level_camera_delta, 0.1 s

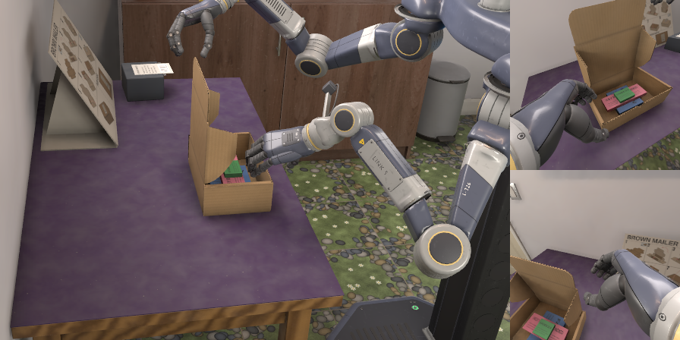R -110 592 1530, 1 78 -63, -96 -17 -22, 41, tips 15 18 124, 22 75 125, 4 75 125, -13 75 121, -28 77 109. L 87 742 1286, -13 88 46, 99 10 9, 67, tips 15 -6 124, 21 -88 125, 4 -88 125, -13 -88 121, -28 -90 109. Base. Camera 876, 3 51 86, 100 -7 0

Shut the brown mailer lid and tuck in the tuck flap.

R500500500500500500499t500500500i500500500m500501500r500500500l500500500 L499505495498515511501t500500500i500500500r500500500l500500500 B500500500
